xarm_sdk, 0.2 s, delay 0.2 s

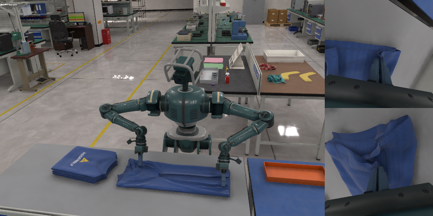R 349 -255 841, 36 0 -93, -93 1 -36, 3. L 470 258 833, 53 0 -85, 85 -1 53, 4. Base. Camera 1748 193 1875, -89 -18 -41, -18 98 -4
right.set_servo_cartesian([349.2, -254.6, 840.8, -158.7, 0.0, -90.4])
right.set_gripper_position(20)
left.set_servo_cartesian([470.5, 258.2, 833.0, 148.0, -0.2, 89.7])
left.set_gripper_position(27)
base.move(0.0, 0.0, 0.0)

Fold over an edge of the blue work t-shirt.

right.set_servo_cartesian([349.7, -253.6, 839.1, -158.7, 0.0, -90.4])
right.set_gripper_position(0)
left.set_servo_cartesian([464.0, 258.7, 833.1, 147.9, -0.2, 89.9])
left.set_gripper_position(43)
